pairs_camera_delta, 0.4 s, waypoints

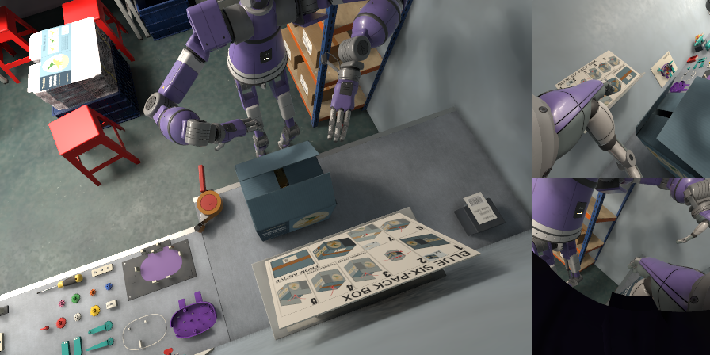R -101 -142 1074, 10 29 95, 85 -53 8, 96, tips 15 -36 106, 21 130 107, 4 130 108, -13 131 104. L 209 -161 927, -3 71 71, 23 -68 69, 96, tips 15 36 106, 21 -130 107, 4 -130 108, -12 -131 104. Base. Camera 2097, -8 -34 -94

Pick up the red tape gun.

R: position x=-39 y=+52 z=+128 rotation rx=-11.1 ry=-4.8 rz=+8.7 thumb thumb_x=+0 thumb_y=+0 thumb_z=+0 middle middle_x=+0 middle_y=-1 middle_z=+0 ring ring_x=+0 ring_y=+0 ring_z=+0 | L: position x=+0 y=+0 z=+0 grip=-1 thumb thumb_x=+0 thumb_y=+0 thumb_z=+0 index index_x=+0 index_y=+0 index_z=+0 middle middle_x=+0 middle_y=+0 middle_z=+0 ring ring_x=+0 ring_y=+0 ring_z=+0 | base forward=+0 left=+0 turn_left=+0.0
